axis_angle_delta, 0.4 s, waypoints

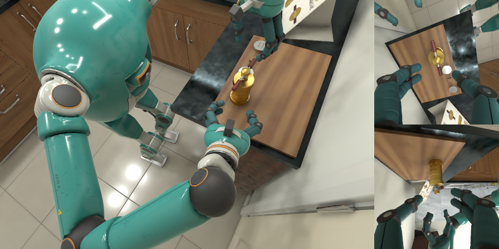R 501 -106 991, -4 89 -45, -100 -5 0, 55, tips 0 -36 145, 12 36 147, -12 36 147. L 494 45 1063, 1 0 -100, -86 51 -1, 60, tips 0 39 145, 12 -38 147, -12 -38 146. Base. Camera 519 -351 1407, -25 38 -89, 93 36 -11

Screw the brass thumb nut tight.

done
